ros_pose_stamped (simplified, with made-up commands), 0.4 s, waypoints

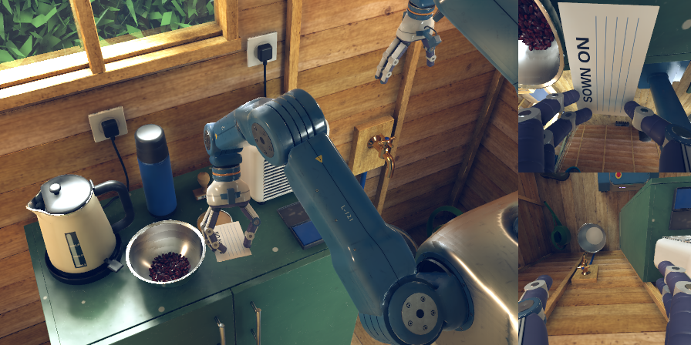R 663 -225 318, 1 0 -100, 0 100 0, 126, tips 0 -75 146, 12 74 147, -12 74 147. L 489 330 130, -49 16 -86, -21 -97 -6, 47, tips 0 33 145, 12 -39 147, -12 -23 145. Camera -207 606 1077, 64 -31 -70, -44 -90 0
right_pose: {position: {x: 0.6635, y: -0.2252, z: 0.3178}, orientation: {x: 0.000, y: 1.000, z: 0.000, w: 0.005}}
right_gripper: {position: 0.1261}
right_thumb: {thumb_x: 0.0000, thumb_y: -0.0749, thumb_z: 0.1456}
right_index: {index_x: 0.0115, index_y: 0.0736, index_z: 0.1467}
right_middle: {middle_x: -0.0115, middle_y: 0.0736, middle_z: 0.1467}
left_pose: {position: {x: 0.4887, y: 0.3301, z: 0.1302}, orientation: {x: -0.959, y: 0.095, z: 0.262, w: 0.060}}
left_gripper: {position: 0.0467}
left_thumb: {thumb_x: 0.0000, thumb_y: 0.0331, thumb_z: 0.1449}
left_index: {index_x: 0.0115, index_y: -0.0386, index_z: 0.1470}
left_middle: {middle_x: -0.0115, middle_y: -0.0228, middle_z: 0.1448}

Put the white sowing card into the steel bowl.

right_pose: {position: {x: 0.6633, y: -0.2251, z: 0.3177}, orientation: {x: 0.000, y: 1.000, z: 0.000, w: 0.005}}
left_pose: {position: {x: 0.5226, y: 0.4215, z: 0.1639}, orientation: {x: -0.930, y: 0.222, z: 0.276, w: 0.098}}
left_gripper: {position: 0.0320}
left_thumb: {thumb_x: 0.0000, thumb_y: 0.0223, thumb_z: 0.1424}
left_index: {index_x: 0.0115, index_y: -0.0233, index_z: 0.1444}
left_middle: {middle_x: -0.0115, middle_y: -0.0225, middle_z: 0.1447}
